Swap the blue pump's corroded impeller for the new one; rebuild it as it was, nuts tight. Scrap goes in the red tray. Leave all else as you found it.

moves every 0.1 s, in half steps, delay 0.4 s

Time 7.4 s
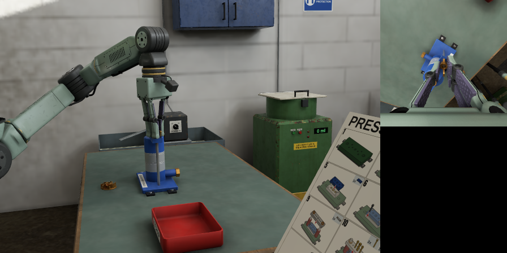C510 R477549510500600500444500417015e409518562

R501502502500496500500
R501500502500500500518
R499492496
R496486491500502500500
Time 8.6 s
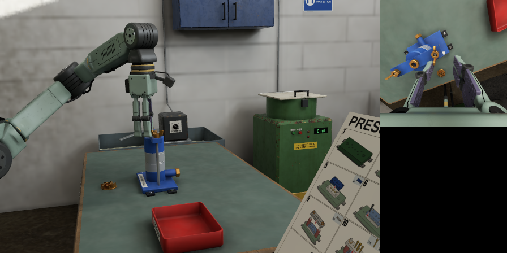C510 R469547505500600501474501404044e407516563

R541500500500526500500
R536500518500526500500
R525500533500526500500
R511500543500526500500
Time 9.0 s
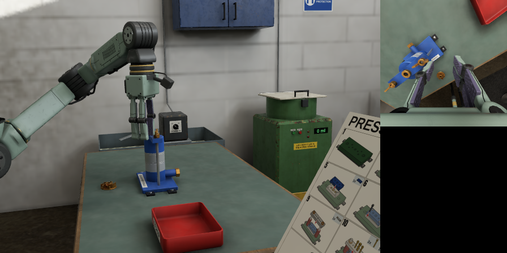C510 R473547498500600500455500411044e413517558

R494500549500524500500
R477500545500524500500
R462500537500526500500
R453498525502526499500
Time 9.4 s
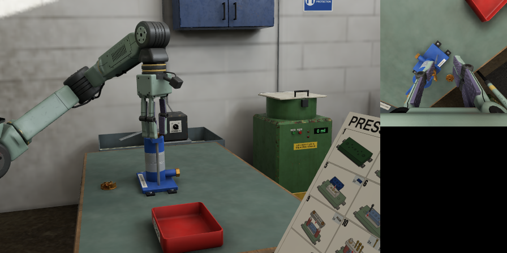C510 R478547504500600500439500421043e415521558

R452498504500526500500e482514525
R457500484501526502500
R470500471501526502500
R484500463501524502500
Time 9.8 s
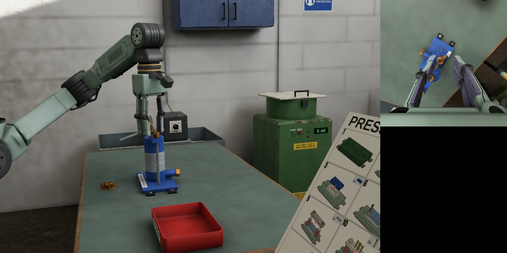C510 R471547512500600500425500434044e409523566

R504500460500526500500
R521500463500526500500
R533500477498526501500
R540500494498526501500
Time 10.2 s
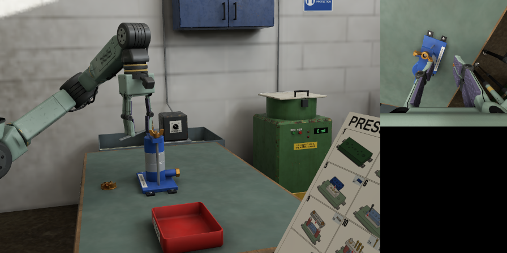C510 R465547506500600500414500450044e410525567

R539500515500526500500
R535500530500526500500
R522500546500526500500e488502511
R505500552499524498500e473494524
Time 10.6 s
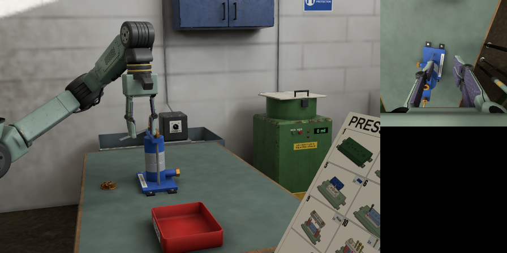C510 R471547502500600500405500467043e416526561

R487498553501524498500e463496532
R474498544502526499500e465500532
R463500526500526500500e468500527
R457500511500526500500e469498525
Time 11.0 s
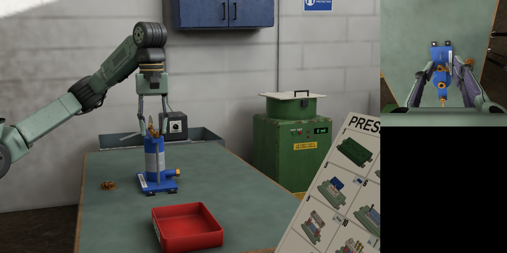C510 R475547510500600499401500486044e415527563

R461500494501524502500e474488513
R467498478501526502500e480478501
R482498463500526500500e497482490
R498500459500526500500
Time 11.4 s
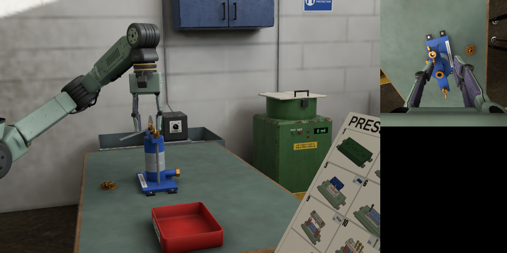C510 R468547516501600500400501505044e408527570

R517500462500526500500
R532500473500526500500
R541500491500526500500
R547500506500526500500
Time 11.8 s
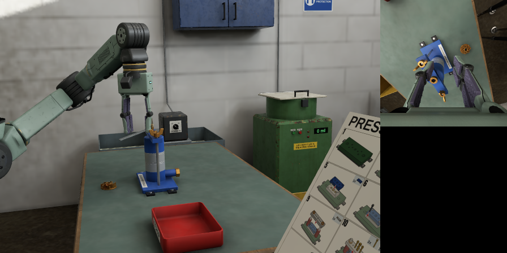C510 R464546510500600500403500524044e407524568

R542500526500524500500
R533500541500526500500e502508501
R519500551500526500500e487502514
R503500551500524500500e476500521
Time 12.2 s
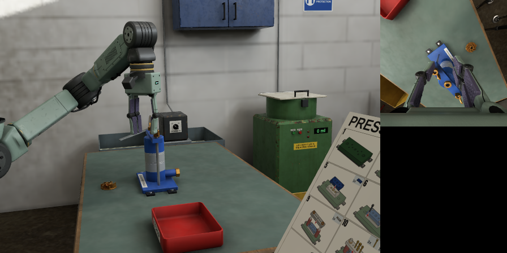C510 R472546507500600500410500543043e414525563

R484500541499524498500e470500526
R471500532499526498500e466500527
R461498516500526500500e471500524
R460498496501526502500e479500516
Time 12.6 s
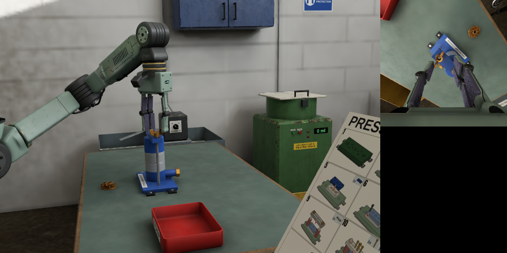C510 R477546517499600500419500559044e413526565

R465498478502526501500
R477500467500526500500
R496500460500526500500
R512500460500526500500
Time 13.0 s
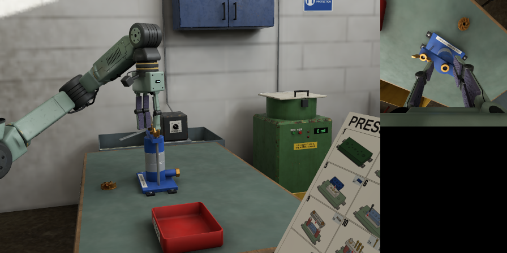C510 R470546520500600499432501574044e406526570

R531500469501526502500
R543500481498526501500e532496471
R551500499498526501500e523494476
R552500516499526498500e516494481
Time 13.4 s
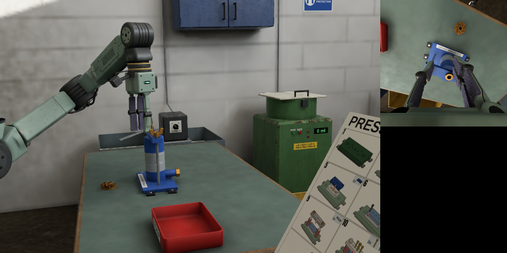C510 R468546513500600500448500585043e410527568

R543500530499524498500e508498492
R527500534499522498496e498498501
R503504503502514499500
R484508469502506499486
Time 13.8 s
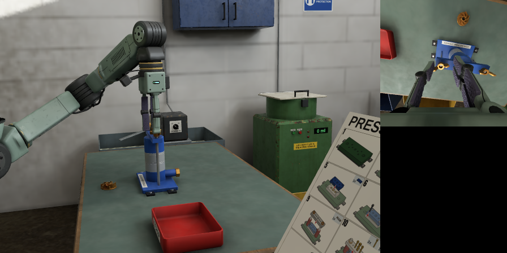C510 R477546512499600500466500594044e415526562

R476510465
R480508480
R490504494
hold
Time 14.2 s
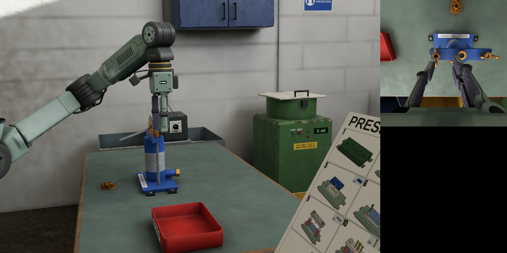C510 R479547513499600500477500597035e416526562

hold
R500500500500500500470
hold
hold
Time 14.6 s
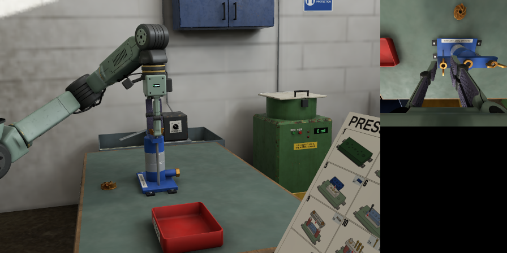C510 R477548510500600500477500597030e415526563

hold
hold
hold
hold
hold
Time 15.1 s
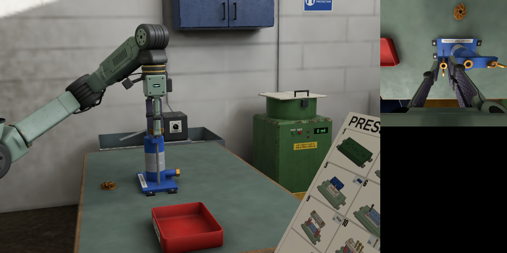C510 R477548510500600500477500597016e415526563

R500500500500492500500
R500500500500454500500
R500500500500412500500
R500500500500392500500
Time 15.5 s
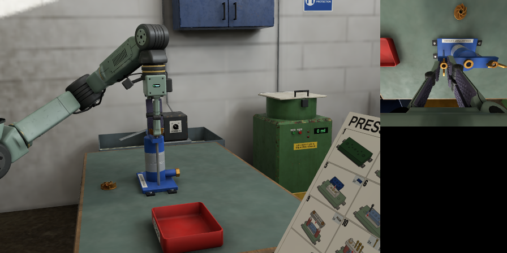C510 R477548510500600500477500597015e415526563

R498500501500386500500
R498500501500386500500
R498500501500386500500e487480497
R498500501500388500500e498498501
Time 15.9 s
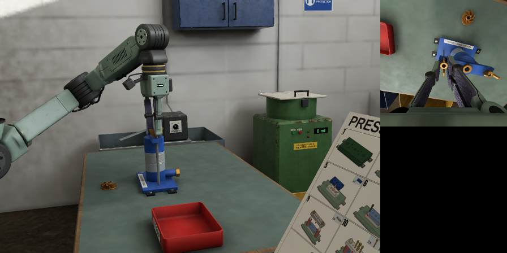C510 R477548510500600500438500579015e412522562

R498500501500390500500e497500503
R498500501500388500500e502504501
R498498501500396500500
R500496500500434500500e495492497
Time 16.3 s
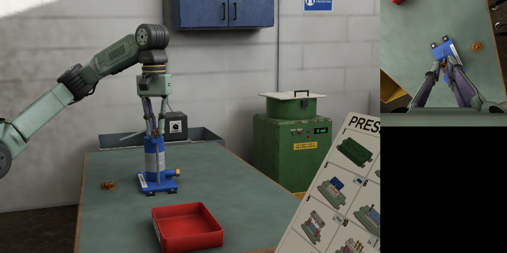C510 R477548510500600500400500507015e409517562

R499494498
R499496498
R500498500
hold
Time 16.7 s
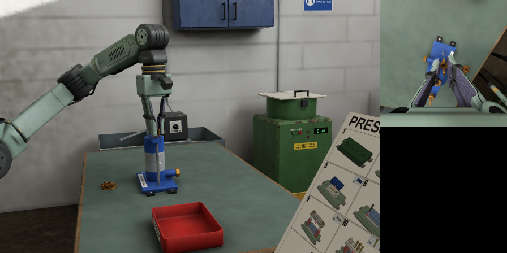C510 R477548510500600500424500435015e409516561

hold
R495476497500502500500
R486456495500506500500
R468462488502518499500
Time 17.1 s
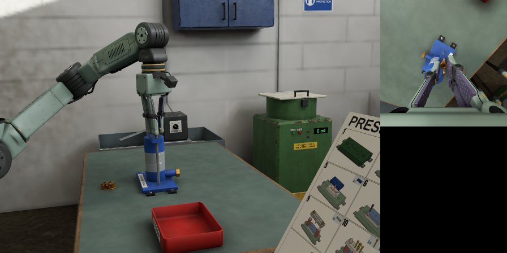C510 R477547510500600500427500432015e409516561

R454486483502532499500
R445498479500538500500
R445502479499538502500
R449506480499538502500
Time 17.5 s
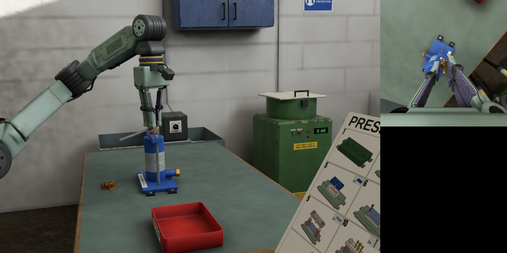C510 R474541509500600500423500437015e408514560

R454516481501536502500
R459538484501528502500
R463562487500520500500
R479584491498510501500
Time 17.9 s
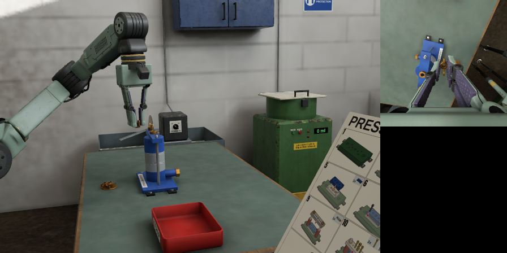C510 R462541504501600500408500461015e405516564

R493602496
R500610500
R500608500
R500600500
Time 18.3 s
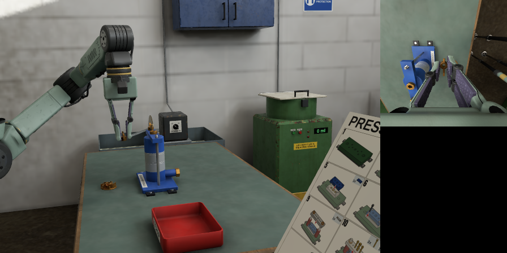C510 R455553501501600500403501476015e404523570

R500588500
R500564500
R500542500500500500519
R501518502
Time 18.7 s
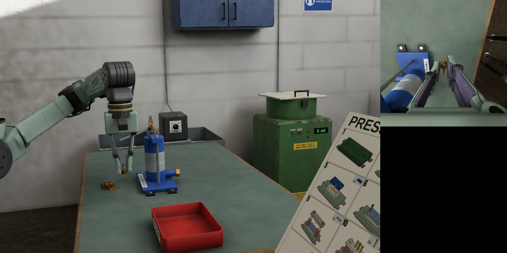C510 R454577501500600500403500476015e405533575

R500506500
hold
hold
hold
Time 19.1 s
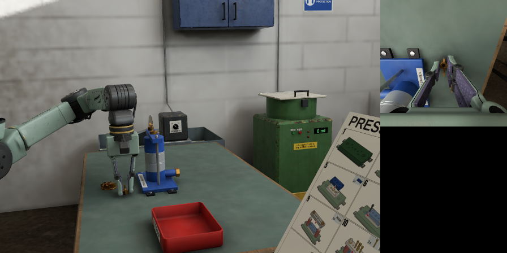C510 R454587501500600500403500476021e405538576

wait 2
R500474500
R500444500
R500418500
R500406500
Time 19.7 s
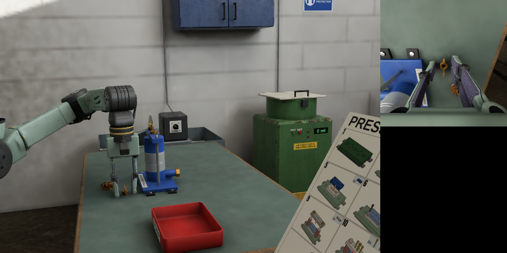C510 R454587501500600500403500476034e405538576

R500400500
R501398502
R504398509
R510406522
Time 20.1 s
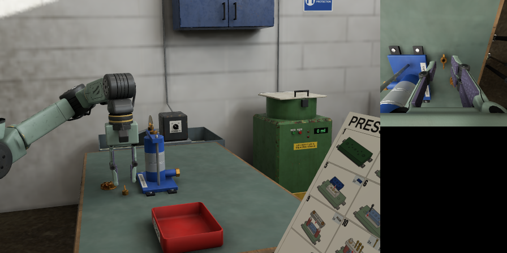C510 R454574501500600500403500476034e404531574

R518420547
R528442569
R537466587
R541488593e486508516
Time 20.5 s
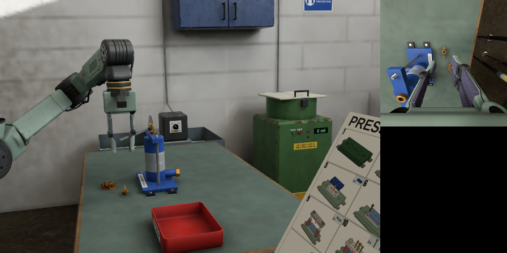C510 R455552503500600500403500477034e403522570

R542498599e479504516
R539504595e480500511
R531520579
R523536556
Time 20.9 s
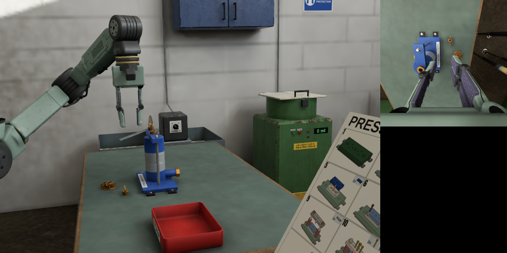C510 R461541518500600499403500477034e401522571

R514542529
R504536509
R500520500
hold
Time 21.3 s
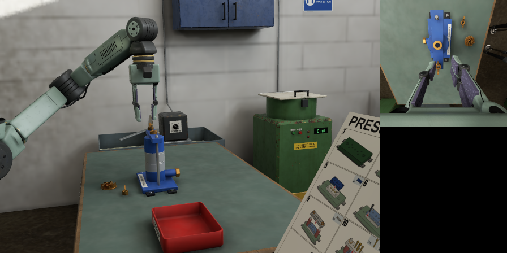C510 R469543536500600499403499477034e398524574

hold
R500500500500500500466
hold
hold
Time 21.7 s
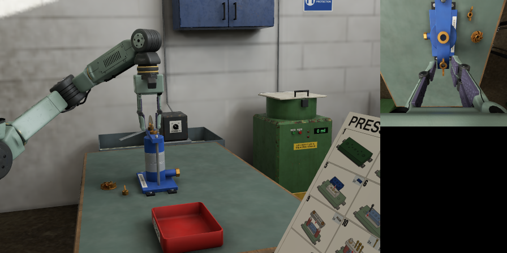C510 R470549538500600500403500477034e397527576

hold
hold
hold
hold
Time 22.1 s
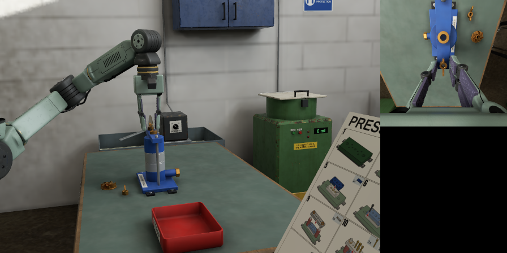C510 R470549538500600500403500476020e397527576

hold
hold
hold
R498500499500454500500
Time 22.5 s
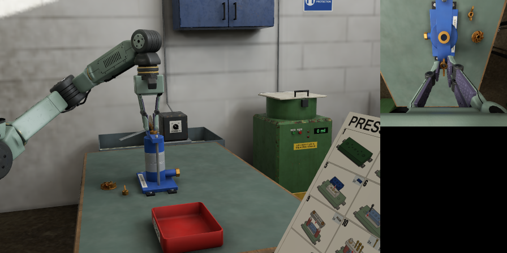C510 R470549538500600500403500476015e397527576

R498500499500408500500
R498500499500388500500
R499500498500388500500
R499500498500390500500e485474491
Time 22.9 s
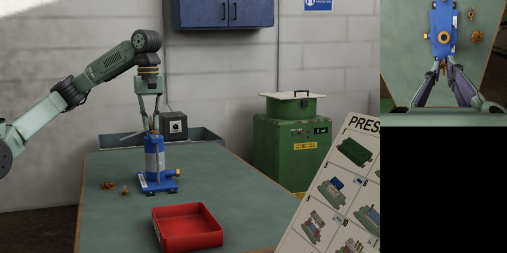C510 R470549538500600500406500465015e397526576

R499500498500396500511e493486496
R499500498500434500500
hold
R500498500500496500500
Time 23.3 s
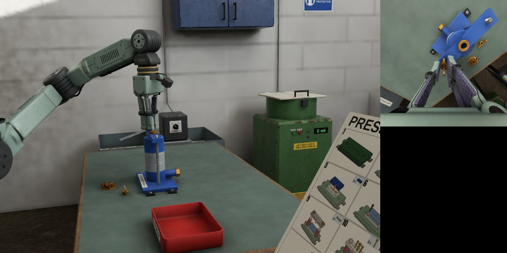C510 R470549538500600500462500407015e393519574

R500498500500500500518
R499492496
R496486493500502500500
R479490489500510500500
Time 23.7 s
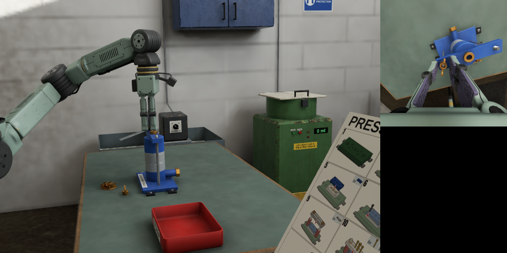C510 R470549538500600500491500400026e392517573

R459496486500520500500
R457500478500526500500
R471500468500526500500
R492500461499526502500
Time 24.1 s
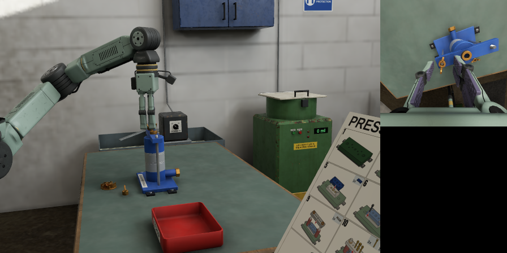C510 R468547537500600500488500401044e391517573

R508498459499526502500
R523500469500526500500
R534500481500526500500
R539500498500526500500
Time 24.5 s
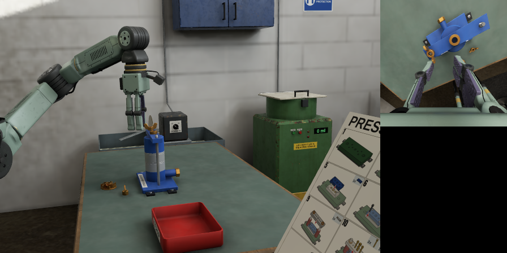C510 R462547530500600500469500405044e389518575

R539500515500526500500
R525500533500526500500
R512500545500526500500
R494500549499524498500
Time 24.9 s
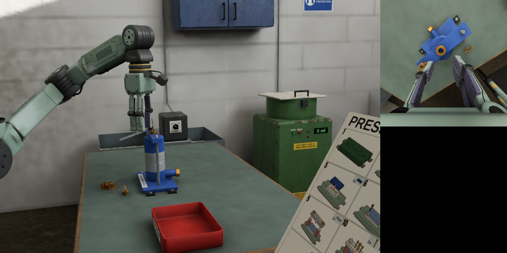C510 R468547526500600500451500413044e397519572

R477500547500526500500
R462500537500526500500
R454500522502524499500
R452500504502526499500
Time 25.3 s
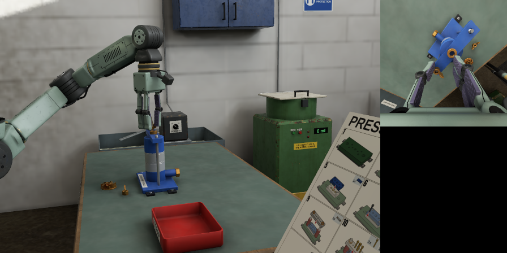C510 R471547534500600500435500424043e398522573

R457498486501526502500
R470498471499526502500
R484500463500526500500
R504500460500526500500
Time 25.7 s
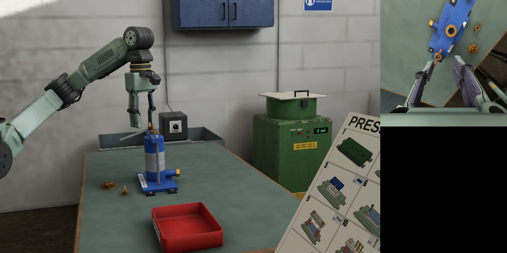C510 R462547539501600500422501438044e391525579

R520500464501524502500e526488481
R533500477501524502500e521478476
R540498494500526500500e524486479
R539498515498526499500
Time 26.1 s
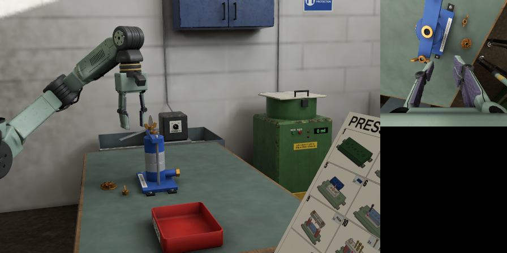C510 R458547533501600500411501454044e392526579

R535500530498526499500
R522502544500526500500
R507500552502526499500
R487500553502526499500e472506518
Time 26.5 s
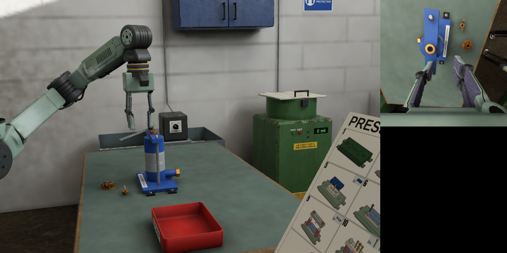C510 R466546531500600500404500472043e397524575

R473500546500524500500e460500521
R462498528500524500500e457498519
R457498511500526500500e461500518
R461500492502526499500e472500511
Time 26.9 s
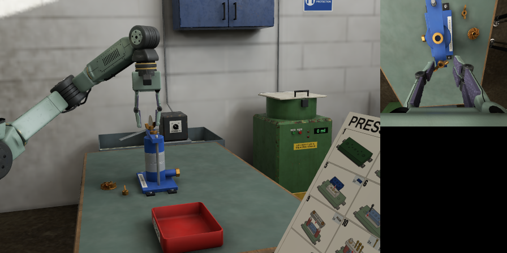C510 R468547541500600500400500491044e396527577

R467500478500526500500e485498506
R483498465500526500500e495486495
R498498459501526502500e502474485
R517500462501526502500e520480480
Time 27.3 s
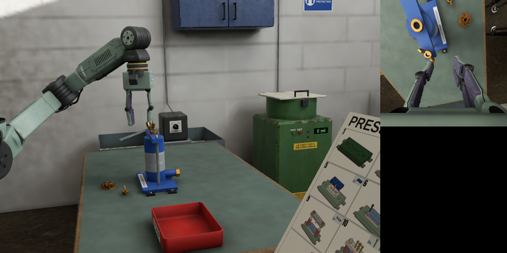C510 R459546544500600500400500510044e388527581

R532500473498526501500
R543500491498526501500
R545500507500526500500
R542500526499526498500
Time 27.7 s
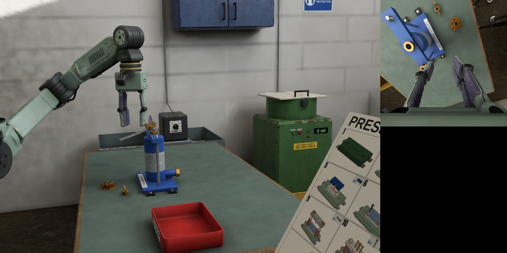C510 R458546536500600501404500529044e389523578

R533500541499526498500
R517500551500524500500e499508504
R503500551500524500500e484500508
R484500541501524498500e471496514
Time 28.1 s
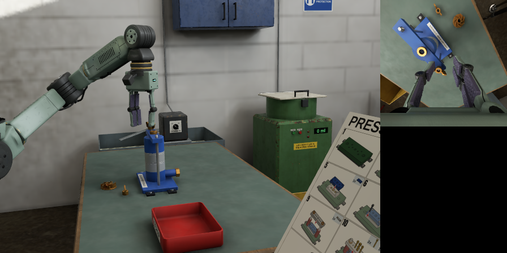C510 R467546537500600500412500547043e397525576

R471500530501526498500e463500518
R462500514500526500500e465502517
R458500498501526502500e471500514
R466498480501524502500e483500506
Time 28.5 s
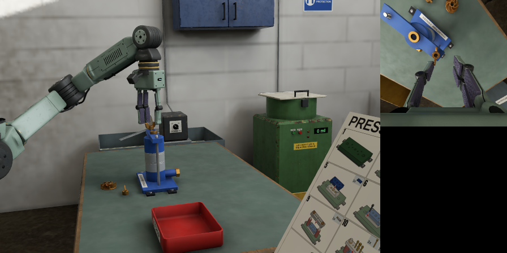C510 R469546547500600500422500563044e394526578

R477498467500526500500e496500501
R496500460500526500500
R515500461500526500500
R531500469501526502500
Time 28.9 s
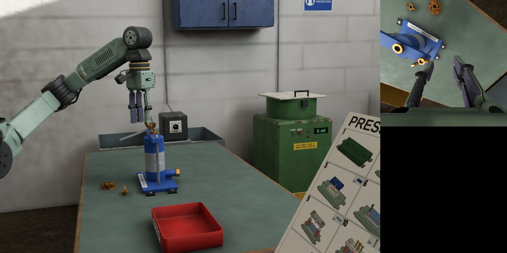C510 R461546547500600500436500576044e388526581

R543500481500526500500e542496479
R551500497500526500500e536494478
R551500514500524500500e530496482
R541500531499524498500e518498489
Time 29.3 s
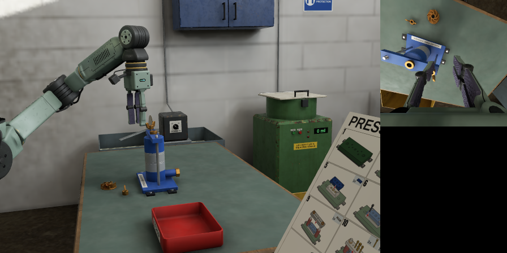C510 R463546540500600500452500588043e393527578

R527500534499524498496e505500497
R503504505499514498500e498500501
R484508469500504500486
R476510465
